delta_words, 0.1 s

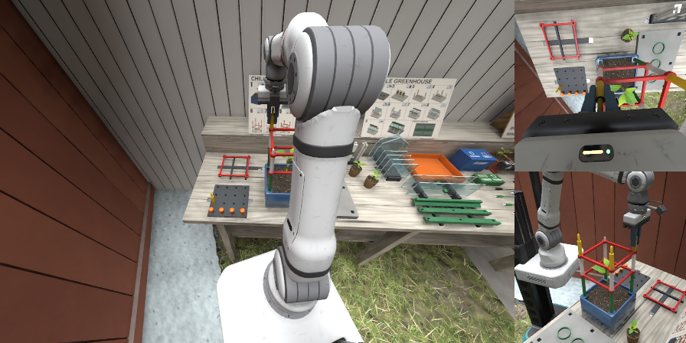R 58 359 592, 0 100 -1, 100 0 -1, 14. Base. Head -18 48. Camera 735, 0 74 67, 100 0 0

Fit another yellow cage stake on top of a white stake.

R down 4 close 14 E501500
